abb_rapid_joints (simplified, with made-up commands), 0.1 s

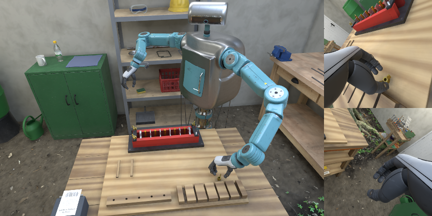R joints 87 63 -90 125 49 -71 69, 465 -250 1057, 0 0 -100, 100 0 0, 30, tips 15 24 124, 21 69 125, 4 70 125. L joints 33 79 -55 66 133 -61 -98, 365 529 907, 0 0 -100, -48 88 0, 32, tips 15 -23 125, 22 -70 126, 4 -70 126. Torso joints 395. Base. Camera 911 941 1716, -42 -72 -56, -85 52 -3
T_ROB_R: MoveAbsJ [86.5,63.1,-90.4,124.7,49.2,-70.5,69.2], v10, fine, tool0;
T_ROB_R: g_MoveTo 30.1;
T_ROB_R: Set_thumb [15.4,24.3,124.2];
T_ROB_R: Set_index [21.4,69.0,125.1];
T_ROB_R: Set_middle [4.2,69.8,125.2];
T_ROB_L: MoveAbsJ [32.9,78.6,-55.3,66.1,133.3,-61.0,-98.3], v10, fine, tool0;
T_ROB_L: g_MoveTo 32.3;
T_ROB_L: Set_thumb [14.9,-23.1,124.7];
T_ROB_L: Set_index [21.5,-70.3,125.7];
T_ROB_L: Set_middle [3.9,-70.4,125.7];
Set_torso [394.6];
Set_base [0.0,0.0,0.0];

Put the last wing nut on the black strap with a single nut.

T_ROB_R: Set_thumb [15.4,24.5,124.2];
T_ROB_R: Set_index [21.3,68.6,125.1];
T_ROB_R: Set_middle [4.3,69.9,125.2];
T_ROB_L: MoveAbsJ [32.9,78.1,-55.3,65.6,133.1,-61.1,-98.7], v20, fine, tool0;
T_ROB_L: g_MoveTo 30.7;
T_ROB_L: Set_thumb [14.9,-25.0,124.7];
T_ROB_L: Set_index [21.5,-68.4,125.7];
T_ROB_L: Set_middle [3.9,-68.4,125.7];
